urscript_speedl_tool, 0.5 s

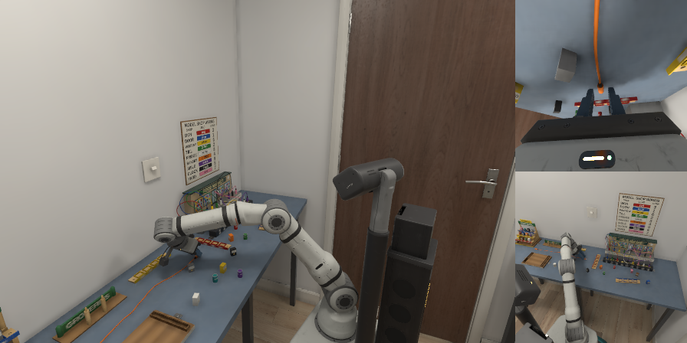R -256 597 916, 26 78 57, -91 -1 42, 26. Base. Camera 622, 0 27 96, 100 1 0

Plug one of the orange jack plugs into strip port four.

speedl(in_tool([0.013, 0.000, 0.018, 0.01, 0.00, 0.02]), a=5)
rq_move(255)
set_base([0.000, 0.000, 0.000])
